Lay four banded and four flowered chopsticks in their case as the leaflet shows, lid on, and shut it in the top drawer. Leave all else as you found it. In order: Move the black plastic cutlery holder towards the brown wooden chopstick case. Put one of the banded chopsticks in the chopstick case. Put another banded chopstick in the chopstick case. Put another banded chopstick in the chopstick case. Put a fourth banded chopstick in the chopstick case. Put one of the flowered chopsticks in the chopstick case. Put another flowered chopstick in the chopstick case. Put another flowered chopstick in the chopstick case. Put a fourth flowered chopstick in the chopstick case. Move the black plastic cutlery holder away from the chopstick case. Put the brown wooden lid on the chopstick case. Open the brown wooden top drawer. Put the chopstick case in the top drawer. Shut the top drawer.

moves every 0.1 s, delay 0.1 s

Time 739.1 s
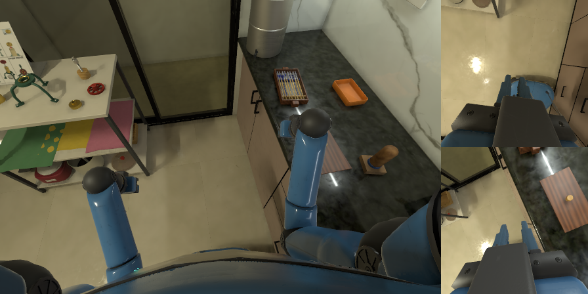C557 R556650360500587549600501498030e554651270 L419682320498597526599499511017e448652235 E494557

R474514484499492499500
R486508492
hold
hold
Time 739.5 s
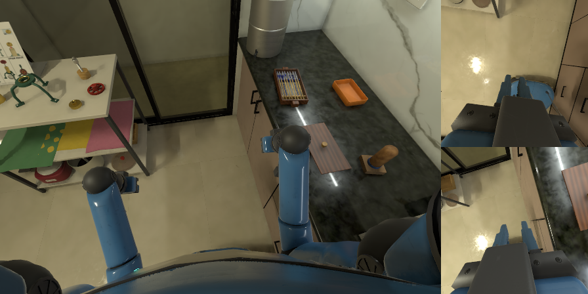C557 R543656353496588548599499510030e552652261 L419681320498596526599499511017e448652235 E494557

hold
hold
R500500499 B501502497
B504506492
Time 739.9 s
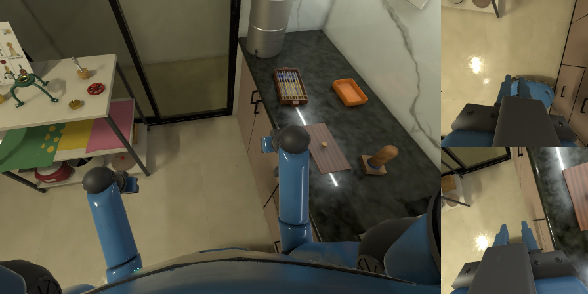C557 R543656353495588548599500510030e552652261 L419681320498596526599499511017e448652235 E494557

B507510486
B509514480
B512519475
R499500501 B515523470
